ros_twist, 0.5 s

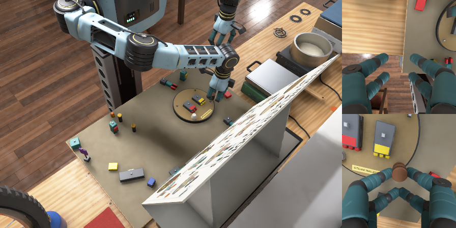R 469 98 933, -1 0 -100, -30 95 0, 17, tips 18 -15 130, 19 17 131, -19 5 126, -19 -5 126. L 343 239 1045, 0 0 -100, 4 -100 0, 34, tips 18 25 131, 19 -25 131, -19 -25 131, -19 25 131. Base. Camera 853 -526 1796, -42 40 -81, 67 74 2

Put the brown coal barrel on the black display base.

right_twist: {linear: {x: 0.001, y: 0.000, z: 0.001}, angular: {x: 0.00, y: 0.00, z: 0.00}}
right_gripper: {position: 0.002}
right_thumb: {thumb_x: 0.000, thumb_y: 0.000, thumb_z: 0.000}
right_index: {index_x: 0.000, index_y: -0.001, index_z: -0.002}
right_middle: {middle_x: 0.000, middle_y: 0.000, middle_z: 0.000}
right_ring: {ring_x: 0.000, ring_y: 0.000, ring_z: 0.000}
left_twist: {linear: {x: 0.000, y: 0.000, z: 0.000}, angular: {x: 0.00, y: 0.00, z: 0.00}}
left_gripper: {position: 0.034}
left_thumb: {thumb_x: 0.000, thumb_y: 0.000, thumb_z: 0.000}
left_index: {index_x: 0.000, index_y: 0.000, index_z: 0.000}
left_middle: {middle_x: 0.000, middle_y: 0.000, middle_z: 0.000}
left_ring: {ring_x: 0.000, ring_y: 0.000, ring_z: 0.000}
cmd_vel: {linear: {x: 0.000, y: 0.000}, angular: {z: 0.000}}
